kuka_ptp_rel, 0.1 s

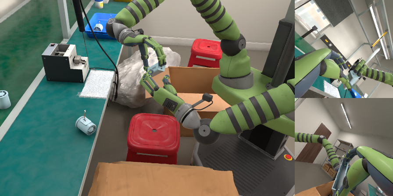R joints 9 28 -9 87 -112 -91 63, 624 -209 264, 5 76 -65, 10 65 76, 91, tips 15 -12 143, 22 94 144, 6 94 144. L joints -4 56 16 79 -93 -64 121, 653 -158 262, -53 -85 3, -81 49 -32, 46, tips 15 -10 146, 23 -72 144, 6 -72 144. Torso joints 301. Camera 1215 375 749, -55 -58 -60, -74 67 4

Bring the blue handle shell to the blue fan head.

R: GRIP(76.5)
L: PTP_REL {A1 -0.33, A2 0.33, A3 0.54, A4 0.63, A5 0.81, A6 0.22, A7 -1.49}
L: GRIP(31.8)
L: SET_thumb({thumb_x 0.1, thumb_y -13.5, thumb_z 0.2})
L: SET_index({index_x -1.0, index_y 8.9, index_z -2.0})
L: SET_middle({middle_x 0.0, middle_y 5.1, middle_z -1.0})
